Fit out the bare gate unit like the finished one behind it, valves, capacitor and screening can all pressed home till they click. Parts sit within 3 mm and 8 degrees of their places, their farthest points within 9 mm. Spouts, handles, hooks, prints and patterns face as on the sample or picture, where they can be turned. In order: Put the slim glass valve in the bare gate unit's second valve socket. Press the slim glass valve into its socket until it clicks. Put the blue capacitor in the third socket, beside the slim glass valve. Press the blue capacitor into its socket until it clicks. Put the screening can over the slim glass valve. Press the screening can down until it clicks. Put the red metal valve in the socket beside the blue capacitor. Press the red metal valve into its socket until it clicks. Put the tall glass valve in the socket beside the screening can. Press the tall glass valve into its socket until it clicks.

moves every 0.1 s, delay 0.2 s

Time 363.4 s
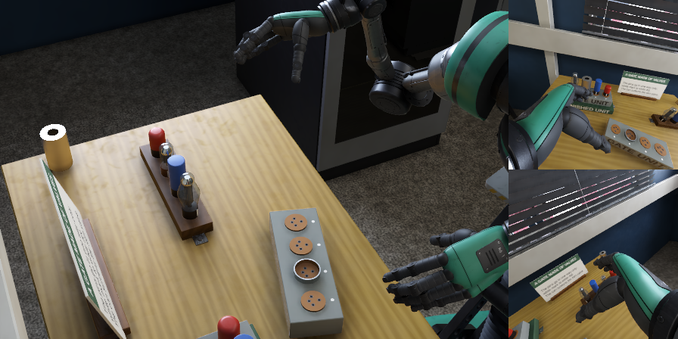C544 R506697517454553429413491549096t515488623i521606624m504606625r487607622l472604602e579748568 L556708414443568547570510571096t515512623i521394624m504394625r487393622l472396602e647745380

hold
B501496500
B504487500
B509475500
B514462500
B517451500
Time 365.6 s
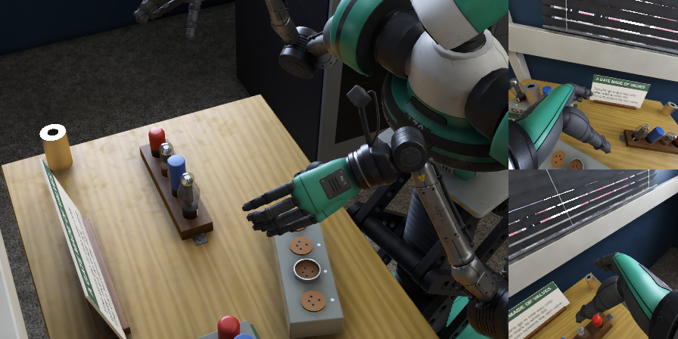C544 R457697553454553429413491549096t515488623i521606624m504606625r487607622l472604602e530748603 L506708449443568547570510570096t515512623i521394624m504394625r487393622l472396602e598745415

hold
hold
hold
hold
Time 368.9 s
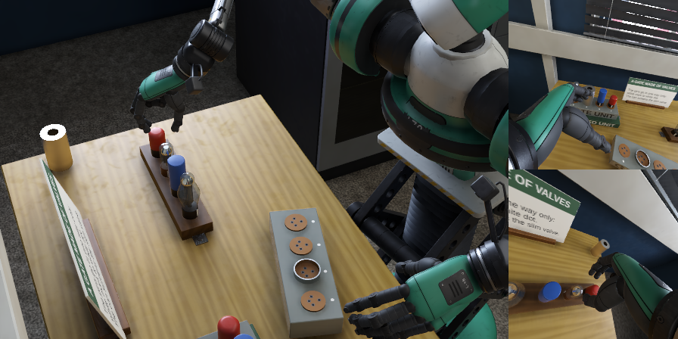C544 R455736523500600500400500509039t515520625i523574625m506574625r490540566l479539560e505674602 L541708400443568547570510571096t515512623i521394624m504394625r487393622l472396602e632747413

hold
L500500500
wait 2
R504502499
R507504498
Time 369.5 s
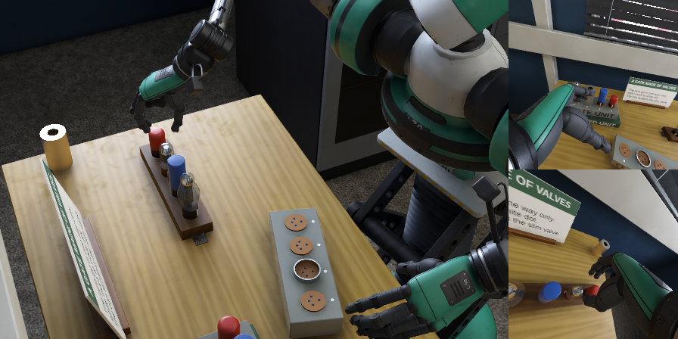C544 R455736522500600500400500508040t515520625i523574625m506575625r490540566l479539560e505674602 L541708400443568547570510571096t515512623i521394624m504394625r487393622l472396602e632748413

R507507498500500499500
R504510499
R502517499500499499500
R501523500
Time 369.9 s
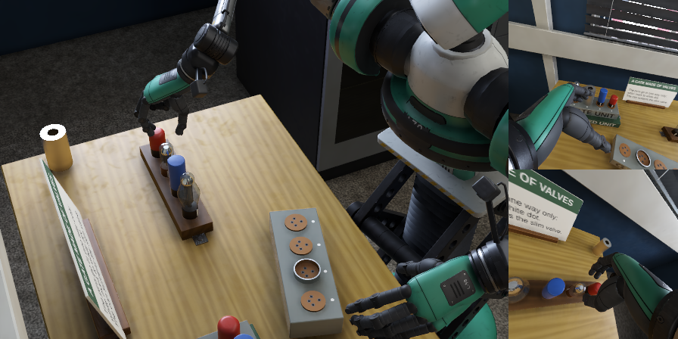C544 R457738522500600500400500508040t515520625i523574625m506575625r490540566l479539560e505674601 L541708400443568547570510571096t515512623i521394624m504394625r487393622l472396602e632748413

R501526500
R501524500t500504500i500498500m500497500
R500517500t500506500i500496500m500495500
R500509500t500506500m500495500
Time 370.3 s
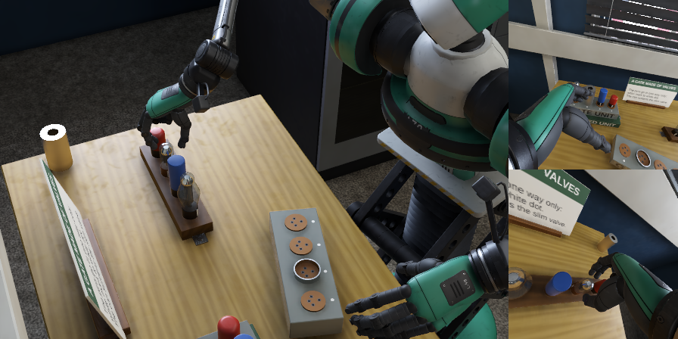C544 R457749522501600500400501507039t515520625i523574625m506574625r490540566l479539560e503675600 L541708400443568547570510571096t515512623i521394624m504394625r487393622l472396602e632748413

R500503500t500505500i500496500m500495500
Rt500505500i500496500m500495500
Rt500505500i500496500m500495500
Rt500505500i500496500m500499500
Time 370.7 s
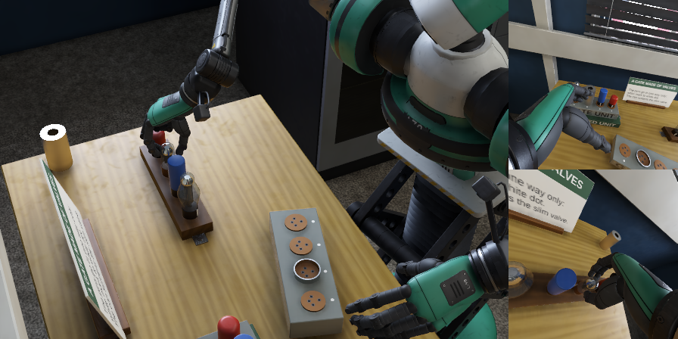C544 R457751522501600500400501508026t515527625i523568625m506568625r490540566l479539560e502676599 L541708400443568547570510571096t515512623i521394624m504394625r487393622l472396602e632748413

Rt500503499i500499500m500498499
Rt501510497i500497499m500495498r500500498l500500498
Rt502516495i499494498m499492497r500500497
Rt502517495i499492498m499491497l501500497
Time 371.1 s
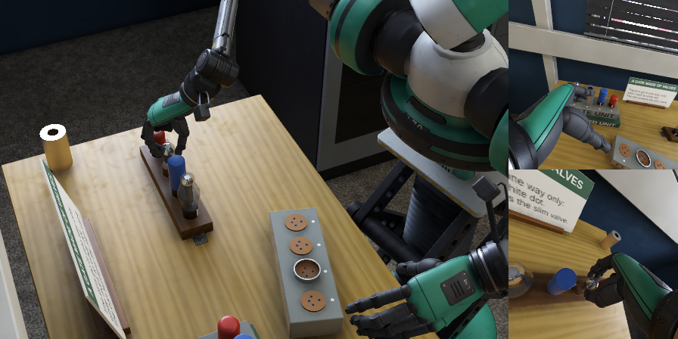C544 R457751522501600500400501507023t515529625i524567625m506567625r490540566l479539560e502676599 L541708400443568547570510571096t515512623i521394624m504394625r487393622l472396602e632748413

Rm500490497r500500497l501501497
Rt501516495i499492498r500500497
Rm500491497r500500497l500500498
Rr500500497l500500498
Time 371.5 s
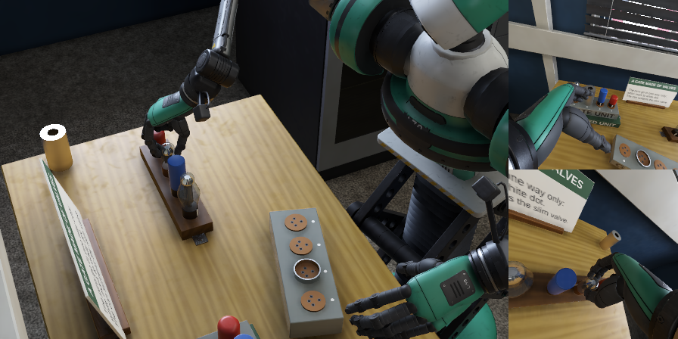C544 R457751522501600500400501507022t515530624i524567625m506566625r490540562l479540556e502676599 L541708400443568547570510571096t515512623i521394624m504394625r487393622l472396602e632748413

R500498500
R500496500r500501497l500501498
R500492500
R501482500l500501498
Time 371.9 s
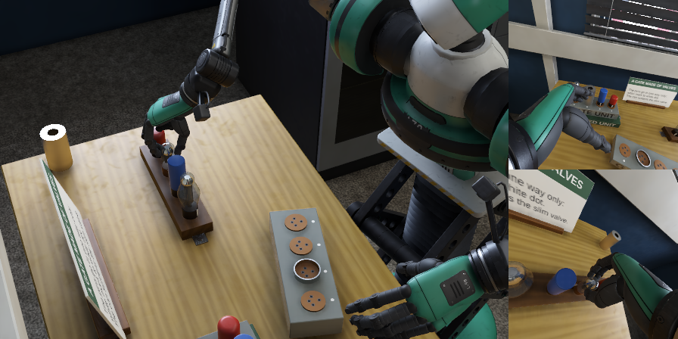C544 R457751522501600500400501507022t515530624i524567625m506566625r490540559l479540554e502676599 L541708400443568547570510571096t515512623i521394624m504394625r487393622l472396602e632748413

R501470500r499501498l500501498
R502459500
R504455499500498500500
R513457495500494500500r500502499
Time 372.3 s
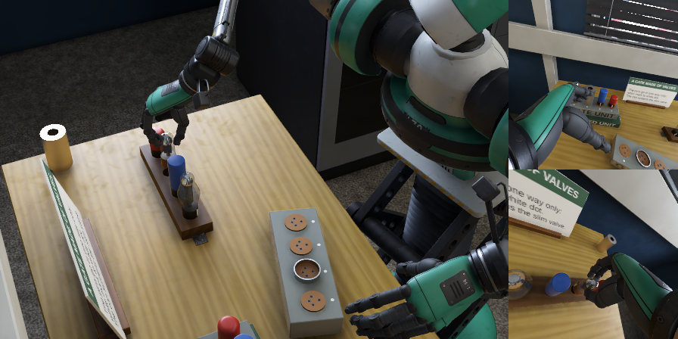C544 R458743522501600500400501507022t515530624i524567625m506566625r490541557l478541552e504675601 L541708400443568547570510571096t515512623i521394624m504394625r487393622l472396602e632748413

R524463489500489499500
R536471481500482499500
R545479474500477500500
R548488469500474500500
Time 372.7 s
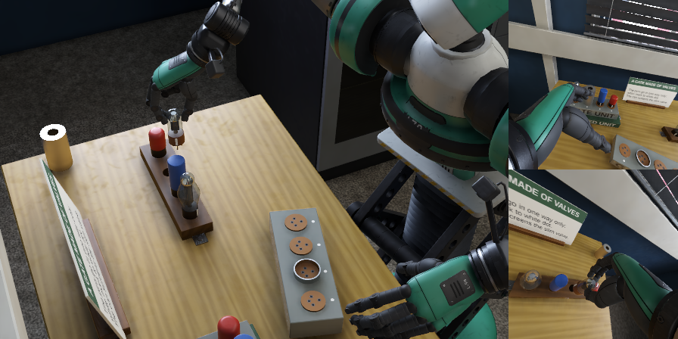C544 R466725517501600499400501492022t515530624i524567625m506566625r490543556l478542551e508672604 L541708400443568547570510571096t515512623i521394624m504394625r487393622l472396602e632748413

R547495465500472500500
R545499462500472499500
R543501460500472499500
R542501459499472499500e495481476
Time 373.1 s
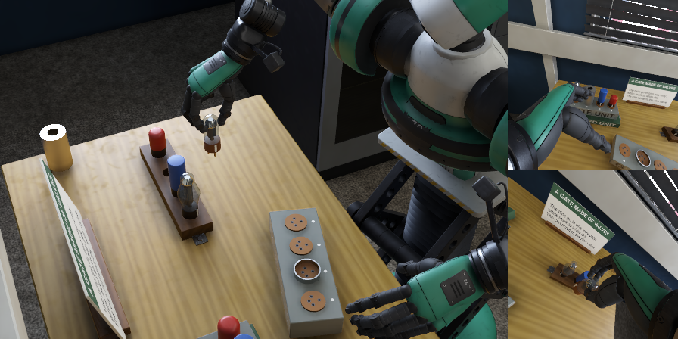C544 R485721503500600500410500456022t515530624i524567625m506566625r490543556l478542551e508665600 L541708400443568547570510571096t515512623i521394624m504394625r487393622l472396602e632748413

R541501458499472499500e493483472
R540502457499472499500e493483467
R538506455499472499500e492484462
R537512453499472499500e490487457
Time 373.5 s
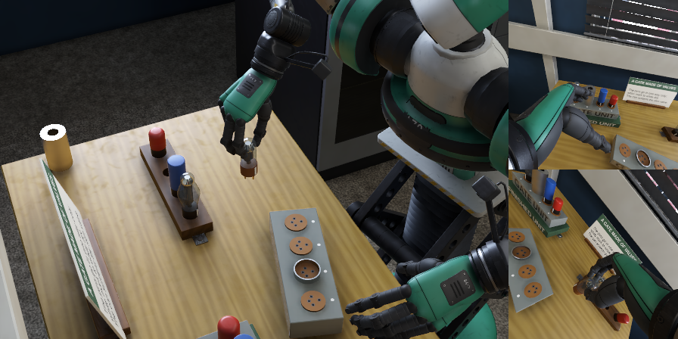C544 R500721489501600500430501428021t515530624i524567625m506566625r490543556l478542551e507659592 L541708400443568547570510571096t515512623i521394624m504394625r487393622l472396602e632747413

R535518452499472499500e485497452
R532522451499473499500e477513449
R528523452499474499500t500516495e472528449
R523521456498478499500e476532454
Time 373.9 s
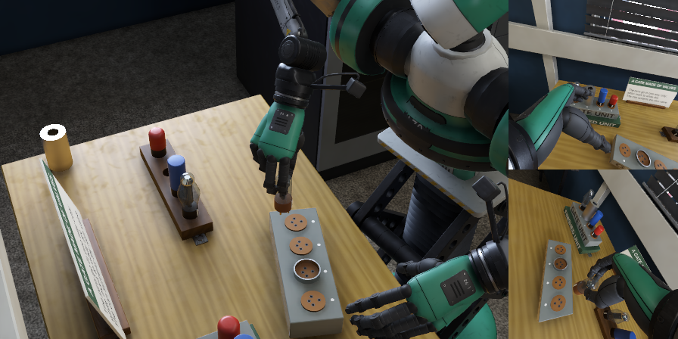C544 R516728467501600501467501405021t515530624i524567625m506566625r490543556l478542551e500655569 L541708400443568547570510571096t515512623i521394624m504394625r487393622l472396602e632748413

R518517462498482499500e485525461
R512512472499487500500e488524473
R507507482499491500500e488528483
R503504491e491522492
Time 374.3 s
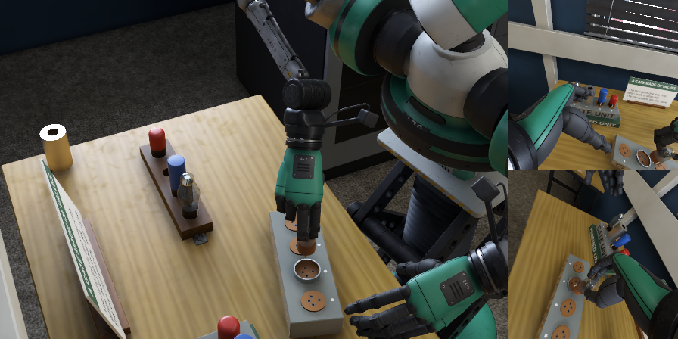C544 R523734452501600500493500400021t515530624i524567625m506566625r490543556l478542551e493665552 L541708400443568547570510571096t515512623i521394624m504394625r487393622l472396602e632747413

Re496511497
hold
hold
R501500500
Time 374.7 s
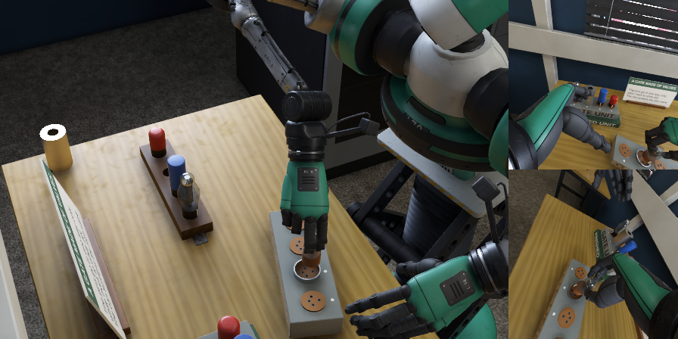C544 R523735449501600500497500400021t515530624i524567625m506566625r490543556l478542551e490671550 L541708400443568547570510571096t515512623i521394624m504394625r487393622l472396602e632747413

hold
R500500500
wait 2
R499503501499498500500
R497506501
R496509502499498500500
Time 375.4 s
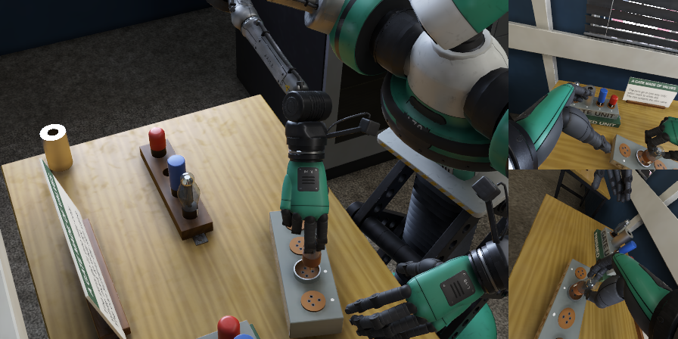C544 R524736449501600499497499400021t515530624i524567625m506566625r490543556l478542551e490672551 L541708400443568547570510571096t515512623i521394624m504394625r487393622l472396602e632748413

R497509501499498500500
R499508501
R500505501
R500504500
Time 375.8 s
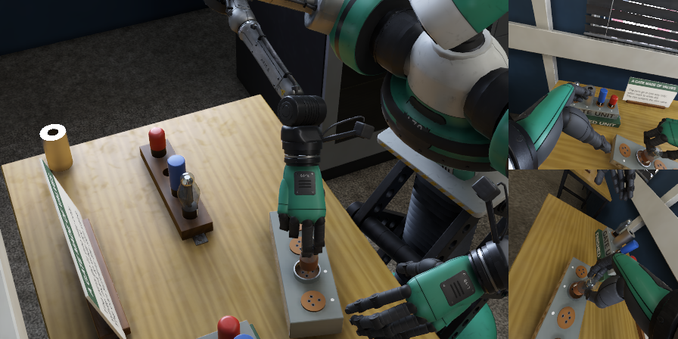C544 R522739450501600498500498400021t515530624i524567625m506566625r490543556l478542551e489674552 L541708400443568547570510571096t515512623i521394624m504394625r487393622l472396602e632748413

R500505500
R500506500
R500508500
R500509500
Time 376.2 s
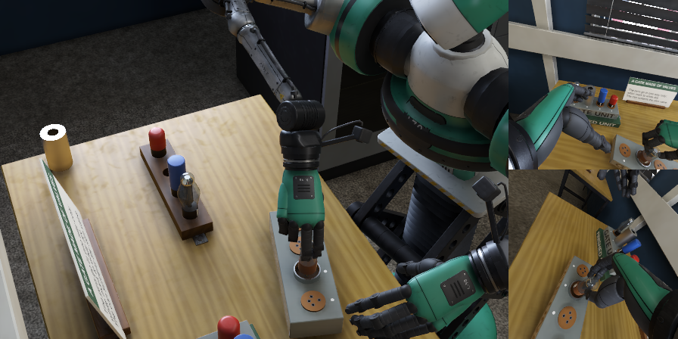C544 R522741450501600498500498400021t515530624i524567625m506566625r490543556l478542551e489674551 L541708400443568547570510571096t515512623i521394624m504394625r487393622l472396602e632748413

R500510501
hold
R500506501
hold
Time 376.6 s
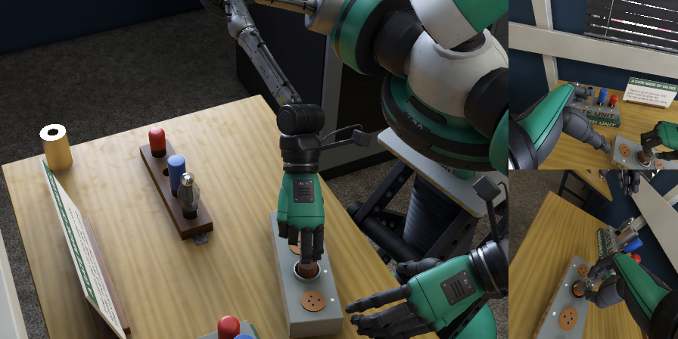C544 R522743450501600497500497400021t515530624i524566625m506566625r490543556l478542551e489675551 L541708400443568547570510571096t515512623i521394624m504394625r487393622l472396602e632748413

hold
R500504501t500508498i499496499m500495498
R500503501t500501500i500500501m500499500
R500501500t500499500i500501500m500501500
R500500500t500499500i500502500m500502500
R500498500t500498500i500502500m500502500
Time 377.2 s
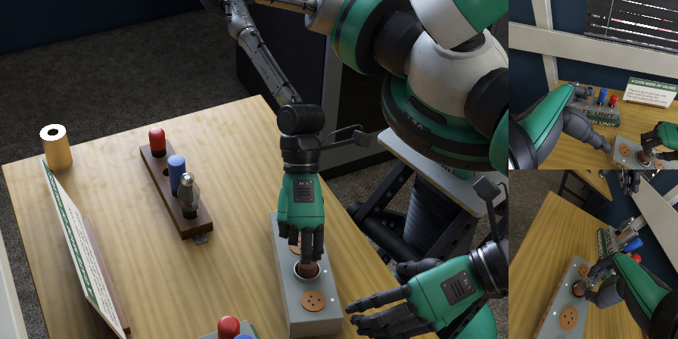C544 R522743450501600497500497400023t515529624i524567626m506566625r490543556l478542551e489675551 L541708400443568547570510571096t515512623i521394624m504394625r487393622l472396602e632748413

R500494500t500498500i500503500m500503500
R500488500t500494500i500505500m500505500r500498504l500499503
R500483499501500500500t500503500i500497500m500497500r500497510l501497509e501497501
R501481499t500510500i500490500m500490500
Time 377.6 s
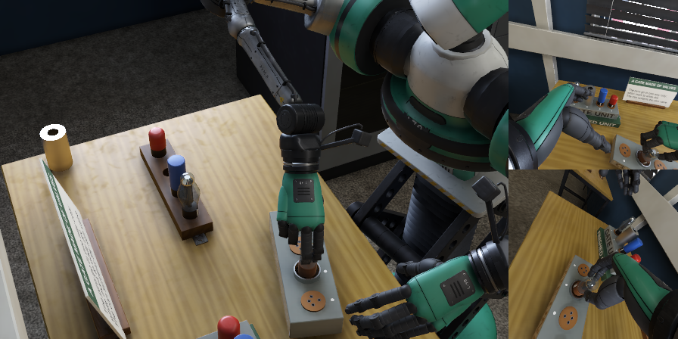C544 R522741450501600498500498400029t515526624i524570625m506569625r490543556l478542551e489673551 L541708400443568547570510571096t515512623i521394624m504394625r487393622l472396602e632748413

R501482499501500500500t500512500i500488500m500488500r500499506
R501488499501500500500t501503500i500496500m500498500
R500495500t501505499i499497499m500497499r500500499l500501499
Rt500501500i500497500m500497500r500500501l500501500
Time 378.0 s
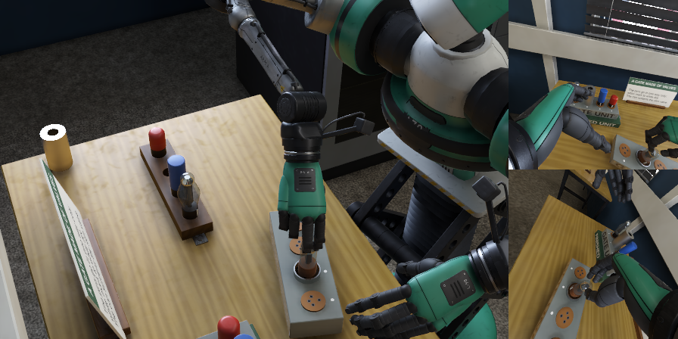C544 R522734449501600499500499400012t515534624i524561626m506561625r490540566l479539560e490671551 L541708400443568547570510571096t515512623i521394624m504394625r487393622l472396602e632748413

Rt500502499i500498499m500498499r500500501
R500501500t501508498i500495499m500496499r500500499l500500499
Rt500499500i500499500m500501500r499500500l500499500
Rt500504499i500498500m500497500r500500499l500500499
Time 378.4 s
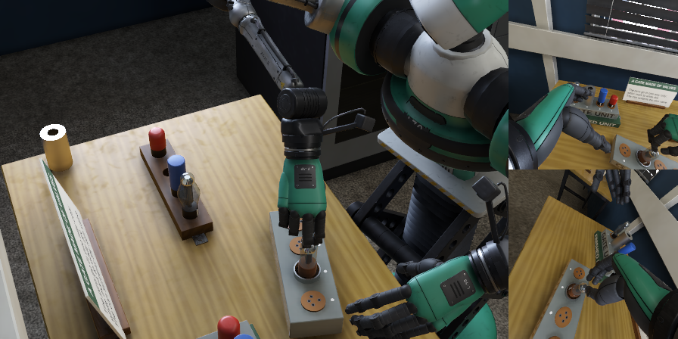C544 R522734449501600500500500400008t515536624i524559625m506559625r490540566l479539560e490671551 L541708400443568547570510571096t515512623i521394624m504394625r487393622l472396602e632748413

Rt500508497i499496499m500495498r500500497l500500498
Rt500498500i500501500m500501500r500500501l500500501
R501504500t500502500i500499500m500499500r500501500l501500500
R501508500t499494503i501502501m500502502r500500502l501500502
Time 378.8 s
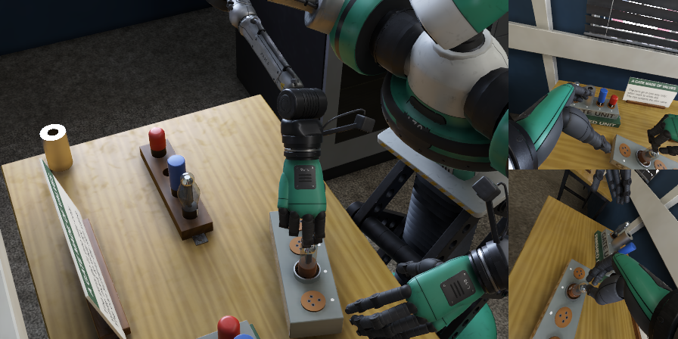C544 R522734449501600500500500400000t516543622i523555624m506555624r490540564l478539558e490671551 L541708400443568547570510571096t515512623i521394624m504394625r487393622l472396602e632748413

R500509501t500500501i500499500m500499500l501500500
R500506501t500497502i500501501m500501501l500500501
R500506501
R500509501t500498500
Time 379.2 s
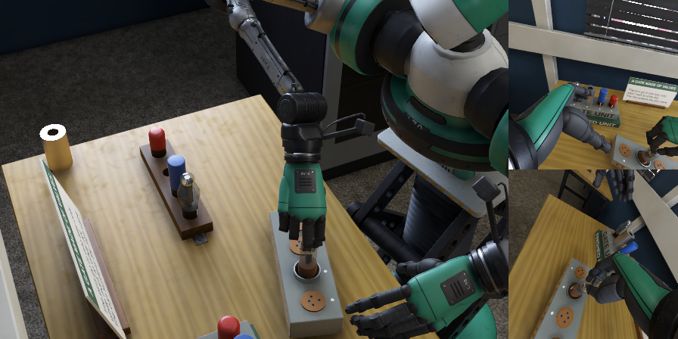C544 R522737449501600500500500400002t515539624i524556625m506556624r490540566l479539559e490672551 L541708400443568547570510571096t515512623i521394624m504394625r487393622l472396602e632748413

R500512501t500499500
R500514501
R500515501m501504503
R499513501
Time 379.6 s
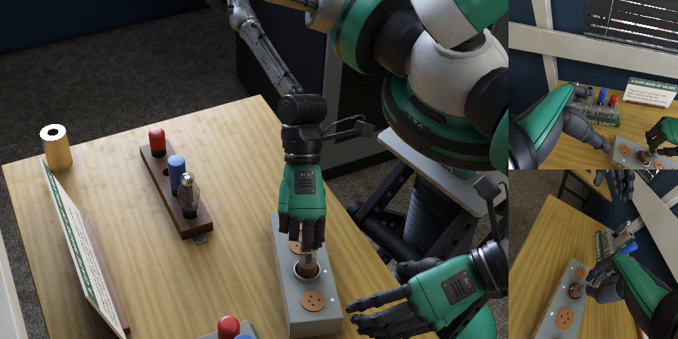C544 R522737449501600498500498400005t515536625i524557626m506554623r490540566l479539560e490672551 L541708400443568547570510571096t515512623i521394624m504394625r487393622l472396602e632748413

Rm501505504
R500512503t501502499
Rm500505505
Rm500506505
hold
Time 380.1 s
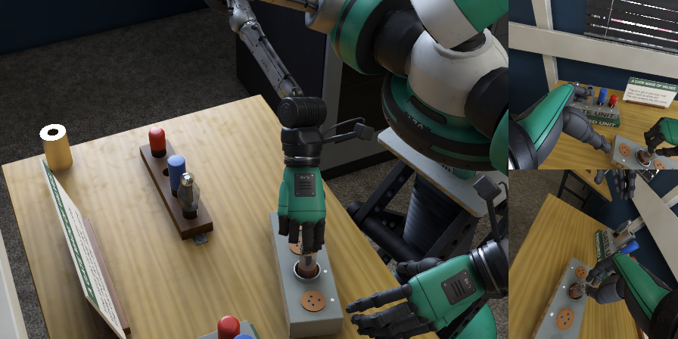C544 R522738449500600498500498400005t515536624i524557626m506555623r490540566l479539560e490673551 L541708400443568547570510571096t515512623i521394624m504394625r487393622l472396602e632748413

hold
Rt500503500m501508506
hold
hold
Rm501509506
Rt501503499
Rm500510506
hold
Rm500511507
Rm501511507
Rm501512507
hold
Rm501513507
hold
Rm501514507
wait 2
Rm501515508
hold
Rm501516508
Rt500502500m501516507
Rm501517507
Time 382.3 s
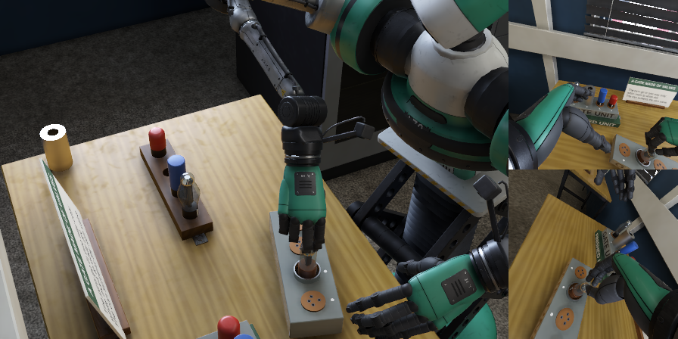C544 R522738449500600498500498400004t515538624i524557626m506555625r490540566l479539560e490673551 L541708400443568547570510571096t515512623i521394624m504394625r487393622l472396602e632748413

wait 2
Rm501517507
Rt500501500m501518507
hold
Rt500500499
Rt501499499m500500499
R499507500t501492500i500506500m499494495
R499502500t502485500i500513499m499498494
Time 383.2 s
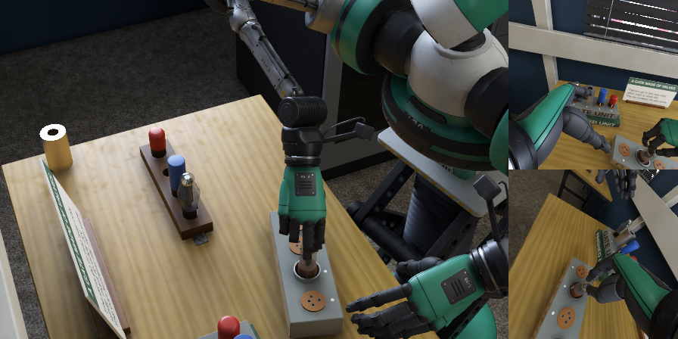C544 R523739450501600499500499400013t514538624i524558626m507573632r490540566l479539560e490673551 L541708400443568547570510571096t515512623i521394624m504394625r487393622l472396602e632748413

R499492501t502477500i501521498m500507496
R499482503500499500500t502473500i500518499m500510498e501496506
R496478512500495500500t500487500i500508500m500507500e499500516
R492483523500490500500t499499501i499500501e498501530
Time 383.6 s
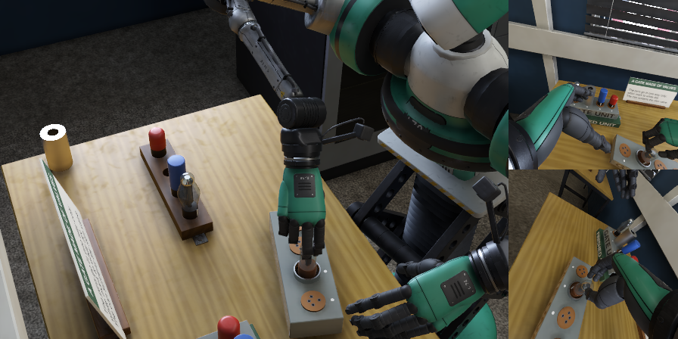C544 R522737450501600500500500400036t516521624i524574624m506571625r490540566l479539560e490672552 L541708400443568547570510571096t515512623i521394624m504394625r487393622l472396602e632747413

R482491538500484500500t499504501e501500544
R473496548500478500500t499504501e503504556
R465499553500474499500e505511556
R460500553501473499500t500501500e506516549
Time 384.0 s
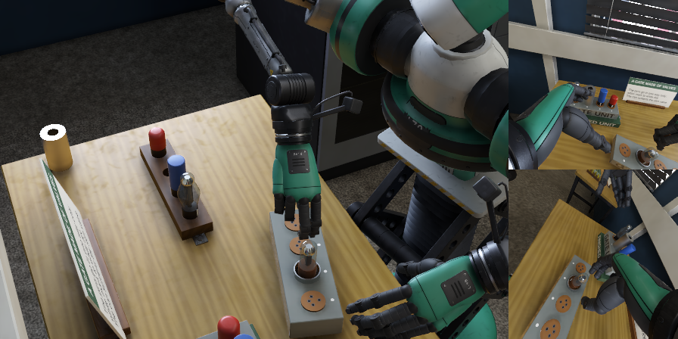C544 R519731458500600500513499401047t515515624i523577625m506576625r490540566l479539560e490672562 L541708400443568547570510571096t515512623i521394624m504394625r487393622l472396602e632748413

R456499549501472500500e506516537
R454500546501472500500e505513525
R452501543501472500500e503509515
R450502542501472500500
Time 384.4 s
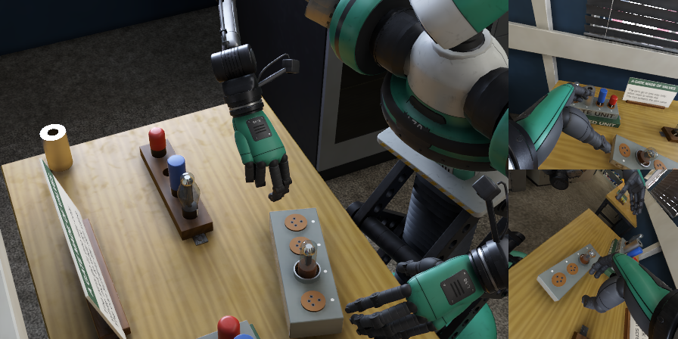C544 R504731479500600499548499412045t515517624i523577625m506576625r490540566l479539560e493677583 L541708400443568547570510571096t515512623i521394624m504394625r487393622l472396602e632748413

R448506539501472500500
R447510534501473500500e494500485
R450512527501476500500e492498478
R455511520501480500500e492499476
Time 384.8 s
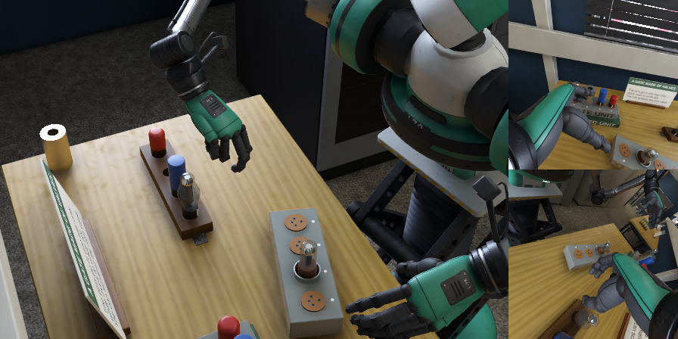C544 R481732499501600498580498441045t515517624i523577625m506576625r490540566l479539560e492681585 L541708400443568547570510571096t515512623i521394624m504394625r487393622l472396602e632747414

R465510513501485500500
R475507508501490501500
R486505504501495501500e498495487
R494502502501498501500e500493493
